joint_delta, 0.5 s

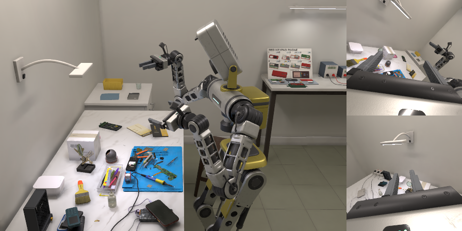R joints 28 49 35 134 -107 83 5, 407 -331 522, 94 31 -11, 32 -94 11, 30. L joints 29 28 12 132 -92 76 11, 404 143 456, 50 -87 -7, -79 -48 38, 110. Torso joints 434. Base. Camera 647 1382 991, -21 -89 -40, -97 23 0

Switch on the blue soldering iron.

R450436426373621463206501 L502501500500500500501500 T499 B500500500
